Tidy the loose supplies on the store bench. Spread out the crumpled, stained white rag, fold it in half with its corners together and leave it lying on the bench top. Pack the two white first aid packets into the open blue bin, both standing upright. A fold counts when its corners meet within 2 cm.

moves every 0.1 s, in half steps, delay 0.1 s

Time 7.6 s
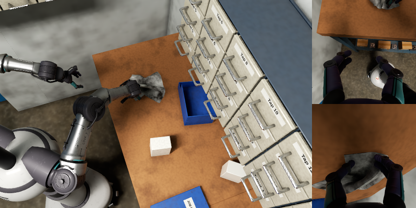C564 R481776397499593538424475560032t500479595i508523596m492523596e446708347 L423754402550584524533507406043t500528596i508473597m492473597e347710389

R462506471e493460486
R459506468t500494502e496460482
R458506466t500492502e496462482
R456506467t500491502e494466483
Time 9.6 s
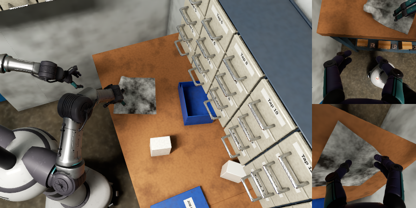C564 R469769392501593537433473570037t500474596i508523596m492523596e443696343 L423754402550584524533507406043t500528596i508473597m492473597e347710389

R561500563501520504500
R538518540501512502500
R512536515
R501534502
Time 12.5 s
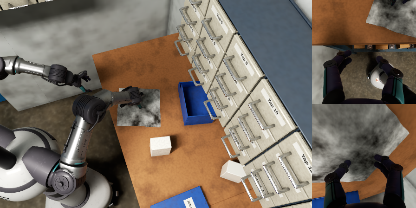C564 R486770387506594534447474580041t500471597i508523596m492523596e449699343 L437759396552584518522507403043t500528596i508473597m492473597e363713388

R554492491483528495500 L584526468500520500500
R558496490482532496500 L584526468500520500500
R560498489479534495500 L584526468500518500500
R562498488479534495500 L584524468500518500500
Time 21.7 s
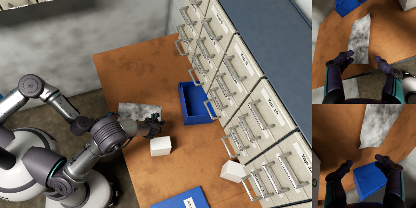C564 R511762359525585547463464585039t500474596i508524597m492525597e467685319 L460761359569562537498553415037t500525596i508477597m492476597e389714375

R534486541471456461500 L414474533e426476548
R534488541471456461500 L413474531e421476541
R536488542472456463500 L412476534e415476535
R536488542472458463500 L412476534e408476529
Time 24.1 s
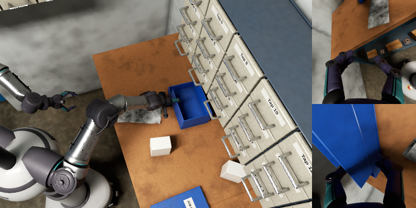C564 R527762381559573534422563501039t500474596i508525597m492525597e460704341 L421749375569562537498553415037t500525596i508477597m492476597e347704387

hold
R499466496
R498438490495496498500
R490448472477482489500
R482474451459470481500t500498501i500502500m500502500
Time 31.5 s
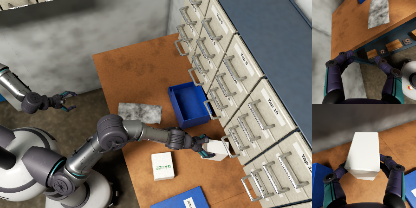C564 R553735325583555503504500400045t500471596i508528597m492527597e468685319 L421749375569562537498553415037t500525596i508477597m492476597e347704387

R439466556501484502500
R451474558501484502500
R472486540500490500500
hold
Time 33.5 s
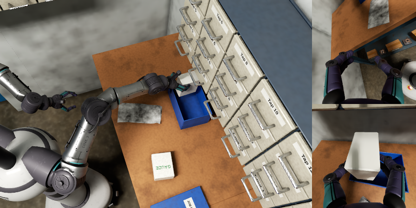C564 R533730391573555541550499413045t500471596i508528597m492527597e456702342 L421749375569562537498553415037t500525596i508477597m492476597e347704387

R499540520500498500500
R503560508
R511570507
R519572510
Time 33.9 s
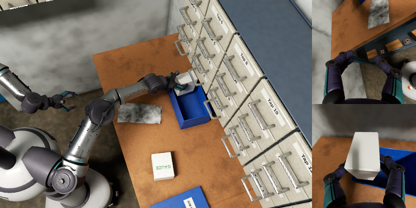C564 R534742394572555542551499414045t500471596i508528597m492527597e458710344 L421749375569562537498553415037t500525596i508477597m492476597e347704387

R524568513
R521564511
R511554507
R503540501
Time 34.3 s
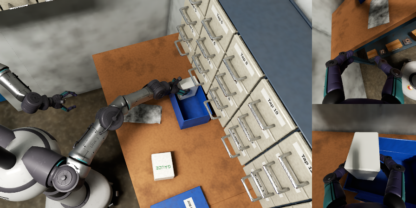C564 R538755396572555542551499414045t500471596i508528597m492527597e464723343 L421749375569562537498553415037t500525596i508477597m492476597e347704387

R500520500
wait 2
Rt500513499i500488498m500489499
Rt500505500i500496500m500496500
Rt500499500i500501500m500501500
hold
Rt500499500
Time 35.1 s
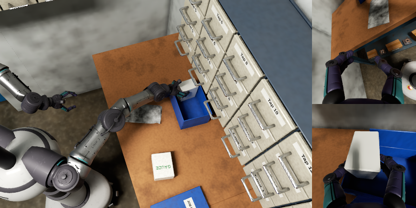C564 R538758396573555542551499414050t500469596i508530597m492529597e465725343 L421749375569562537498553415037t500525596i508477597m492476597e347704387

Ri500501500m500501500
Rt500498500i500503500m500503500
Rt500494500i500507500m500507500
Rt500492500i500507500m500508500
Rt500494500
hold
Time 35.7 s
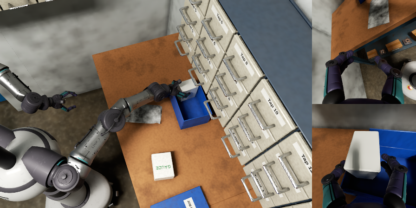C564 R538758396573555542551499414063t500462596i508537597m492536597e465725343 L421749375569562537498553415037t500525596i508477597m492476597e347704387

hold
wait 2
R497494499
R488468491
R475440484
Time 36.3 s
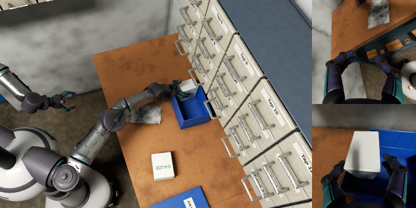C564 R537757396573555542551499414065t500461596i508538597m492537597e463721344 L421749375569562537498553415037t500525596i508477597m492476597e347704387

R467428478e457404499
R468436469501504504500i500501500m500501500
R473464450509516520500t500496500i500504500m500505500
R481490430517530536500t500493500i500508500m500508500
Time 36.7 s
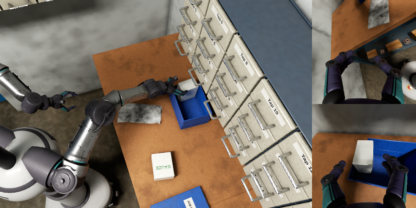C564 R531743390572556541548502412066t500461596i508538597m492538597e455703342 L421749375569562537498553415037t500525596i508477597m492476597e347704387

R486504420523538545500t500490500i500510500m500510500
R487510416523538547500i500508500m500508500
R488512415523538545500m500504500
R488514415521538546500
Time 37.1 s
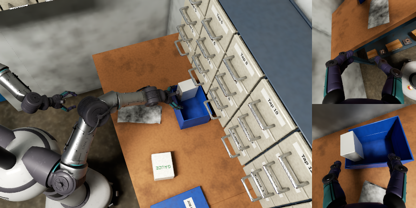C564 R527745373561572534519528406083t500451596i508549597m492549597e455692336 L421749375569562537498553415037t500525596i508477597m492476597e347704387

R488514415521538548500
R488512415523538547500
R488512413523538545500
R488512413521538546500
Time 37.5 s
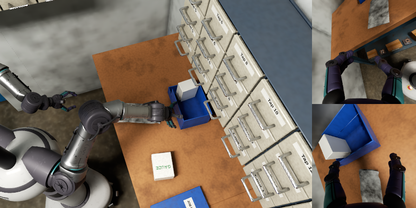C564 R524748355543584532479544413083t500450596i508550597m492549597e459685326 L421749375569562537498553415037t500525596i508477597m492476597e347704387

R488512415521538546500
R488514415521538546500e535486443
R488514413523536547500e536490440
R488514413523536547500e535498443
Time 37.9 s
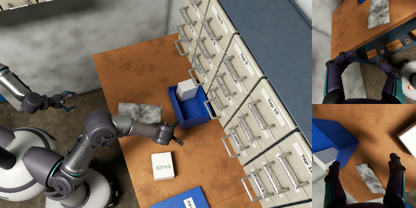C564 R521751336522590538441543432083t500450596i508550597m492549597e466682315 L421749375569562537498553415037t500525596i508477597m492476597e347704387

R488514413521538546500e535504443
R488514413521538546500e535508443
R488514413523538545500
R488514413523538545500
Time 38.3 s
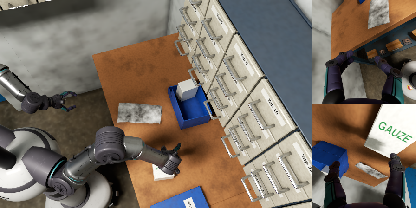C564 R518754318504587549413527459083t500450596i508550597m492549597e474684302 L421749375569562537498553415037t500525596i508477597m492476597e347704387

R486514414521536546500e537530455
R486514420520534544500e534534460
R492508450514522527500
R498502484505508509500
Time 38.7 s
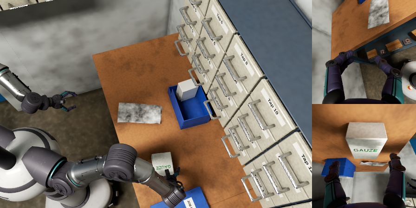C564 R515757300492577563401501486083t500450596i508550597m492549597e480690293 L421749375569562537498553415037t500525596i508477597m492476597e347704387

hold
hold
hold
Rt500496498i500504498m500504498
Rt500488493i500512493m500512493
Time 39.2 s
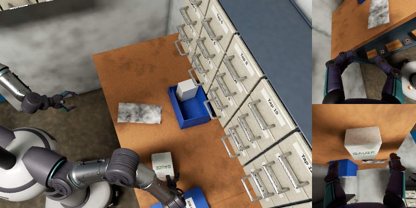C564 R515757300492577564401500487083t500450596i508550597m492549597e480690293 L421749375569562537498553415037t500525596i508477597m492476597e347704387

Rt500481487i500519487m500519487
Rt500481485i500520485m500520485
Rm500514488
hold
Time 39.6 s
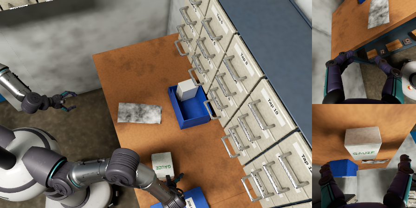C564 R515757300492577564401500487083t500431583i508569584m492569584e480690293 L421749375569562537498553415037t500525596i508477597m492476597e347704387

hold
hold
R498524511494500500500t500501501i500498502m500498502
R498548524489498498500t500505504i500495505m500495505
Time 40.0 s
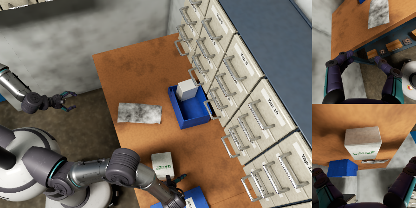C564 R515758300492577563401500487083t500427579i508573580m492573580e480690293 L421749375569562537498553415037t500525596i508477597m492476597e347704387

R498556524t500508507i500491507m500491507
R497550520497500499500t500510508i500489508m500489508
R498534511t500511509i500489508m500489508
R499518504t500503503i500496503m500496503
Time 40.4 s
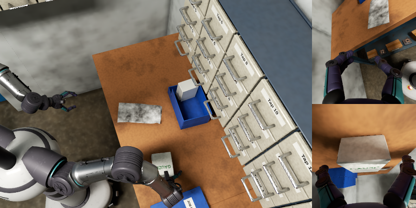C564 R515769305492580560401500486083t500438588i508561589m492562589e484694296 L421749375569562537498553415037t500525596i508477597m492476597e347704387

R499508503t500501501i500496503m500495503
Rt500502501i500494503m500494503
Rt500506503i500494503m500495503
Ri500494504m500496503
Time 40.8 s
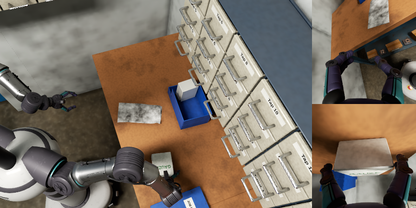C564 R515771305492580560401500486083t500441590i508555593m492555593e484695296 L421749375569562537498553415037t500525596i508477597m492476597e347704387

Rt500504503m500497502
Rt500503502i500496502m500496502
Rt500503503i500498501m500495503
Rt500499500
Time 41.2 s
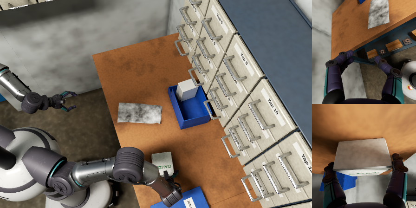C564 R515771305492580560401500486083t500445593i508552595m492552595e484695296 L421749375569562537498553415037t500525596i508477597m492476597e347704387

Rt500499499m500496501
Rm500494500
Rt500501500m500495500
Rm500495500
Rm500495500
Rm500495500
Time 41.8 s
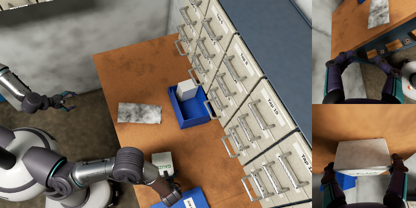C564 R515771305492580560401500486083t500444593i508552595m492543597e484695296 L421749375569562537498553415037t500525596i508477597m492476597e347704387

Rm500495500
Rt500510505i500494502m500496501
Rt500518507i500489504m500491502
R501494497t500523507i500484504m500486502
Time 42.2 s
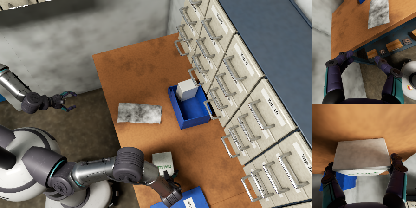C564 R515770305492580560401500486083t500448595i508549597m492542597e484695296 L421749375569562537498553415037t500525596i508477597m492476597e347704387

R501468496t500519506i500487504m500483502
R502438495499498498500t500518505i500485504m500478501
R507418512492490490500m500477500
R512408532486482479500i500487503
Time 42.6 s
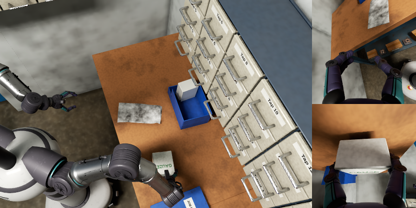C564 R516759306493582557401503483080t500452596i508545598m492541597e479689299 L421749375569562537498553415037t500525596i508477597m492476597e347704387

R513404547482476473500
R514406550481474471500
R515410552481472471500t500517504i500490503
R515416554481472471500e455480535
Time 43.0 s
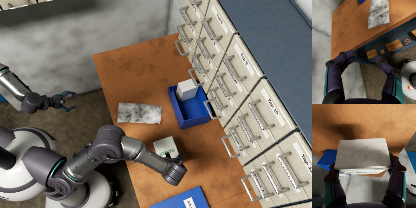C564 R519739316501590544409520463079t500451596i508544598m492540597e468681310 L421749375569562537498553415037t500525596i508477597m492476597e347704387

R517434558480470467500e464488534
R517454560479470465500e469498539
R518474562476468464500e475508543
R517490560477468466500
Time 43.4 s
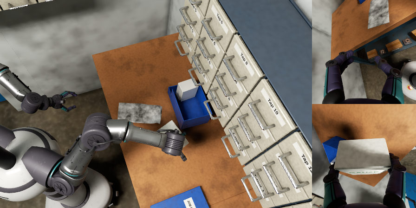C564 R523729328516594531427533440079t500452596i508545598m492540597e461680318 L421749375569562537498553415037t500525596i508477597m492476597e347704387

R509498537486480479500
R502500512
Rt500515504i500488503m500477500
R499500498502500499500
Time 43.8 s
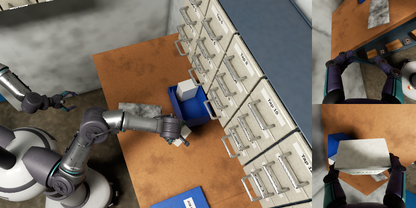C564 R524728333522594527436535431079t500452596i508545598m492540597e459682321 L421749375569562537498553415037t500525596i508477597m492476597e347704387

hold
R500498500
hold
hold
R504498518488486485500
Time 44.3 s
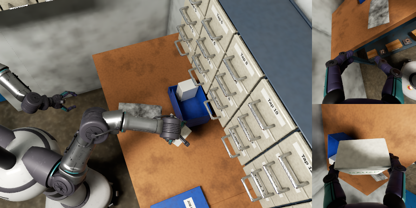C564 R524728333523594527436535432079t500452596i508544598m492540597e459681321 L421749375569562537498553415037t500525596i508477597m492476597e347704387

R508498535478472470500
R509498543474466465500
R511498543476466464500t500514504i500490503m500476500
R511500543476464464500
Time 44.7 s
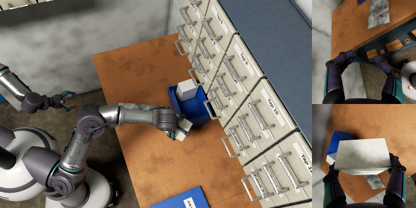C564 R526728340537591519459535416079t500451596i508544598m492540597e455684328 L421749375569562537498553415037t500525596i508477597m492476597e347704387

R511500543476464464500
R511498543474466465500
R511498543474466465500
R511500543477466466500
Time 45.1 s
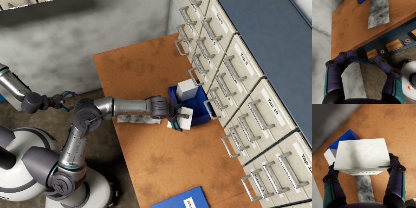C564 R529728350556581515491524403080t500451596i508544598m492540597e451687333 L421749375569562537498553415037t500525596i508477597m492476597e347704387

R512502545477468466500
R513502547481472471500
R513504548486478478500
R516508550490484484500
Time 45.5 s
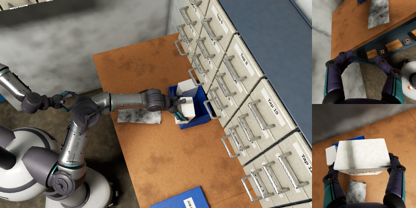C564 R532728360570569518517508402080t500451596i508544598m492540597e450691337 L421749375569562537498553415037t500525596i508477597m492476597e347704387

R517510553491488488500
R515510554491488488500
R514514550493490488500
R511540530495494493500
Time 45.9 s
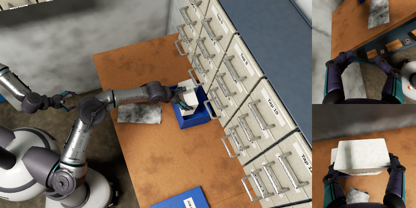C564 R536731371575564520527499404080t500451595i508544598m492540597e453700341 L421749375569562537498553415037t500525596i508477597m492476597e347704387

R510566511
R524574506
R535572509
R539568509
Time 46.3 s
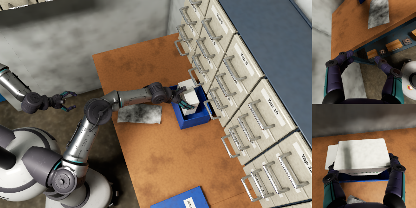C564 R540744375575563520528497404080t500451595i508544598m492540597e459710343 L421749375569562537498553415037t500525596i508477597m492476597e347704387

R535562509
R521552505
R507540502
R500522500
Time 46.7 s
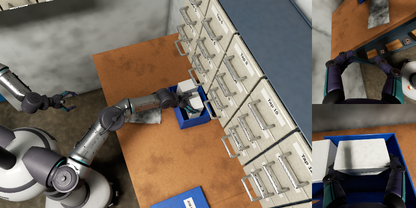C564 R546757376575563520528497404080t500451595i508544598m492540597e466720342 L421749375569562537498553415037t500525596i508477597m492476597e347704387

hold
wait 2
Rt500507502i500495501m500488501
Rt500501500i500500501m500500501
Rt500499500i500501500m500501500
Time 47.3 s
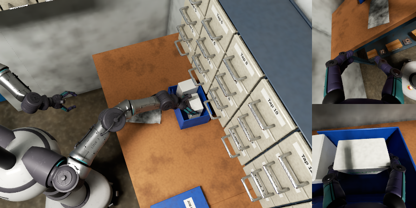C564 R546759376575562520528497404082t500449595i508545598m492540597e466721342 L421749375569562537498553415037t500525596i508477597m492476597e347704387

hold
R500500500t500500501i500499501m500501500
Rt500501501i500499501
Rt500498499i500502499m500505500
Rt500498499i500504497m500509498
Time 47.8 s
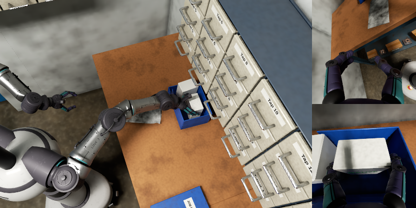C564 R546759376575562520528497404083t500446594i508550596m492543597e466721342 L421749375569562537498553415037t500525596i508477597m492476597e347704387

Ri500505497m500509498
Ri500505497m500506498
Rt500501500i500502499
Ri500499500
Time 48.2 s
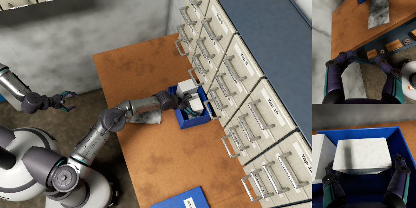C564 R546759376575562520528497404083t500444593i508555593m492552595e466721342 L421749375569562537498553415037t500525596i508477597m492476597e347704387

R500496500i500498501
R500492500
R490474497t500501501i500499501
R471448491
R454430485
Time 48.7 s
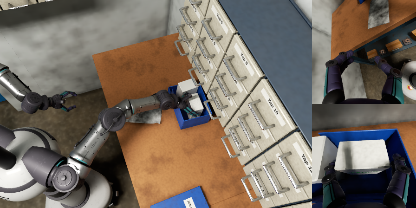C564 R546756376575563520528497404083t500445593i508553594m492552595e465719342 L421749375569562537498553415037t500525596i508477597m492476597e347704387

R448428480e444416499
R443440465t500501500
R435454445
R428464430500500500500
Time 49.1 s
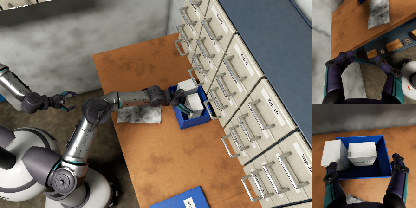C564 R533741370575562520529497404083t500446594i508553595m492552595e449696341 L421749375569562537498553415037t500525596i508477597m492476597e347704387

R424470425
R423472423
R425470423
R442476440
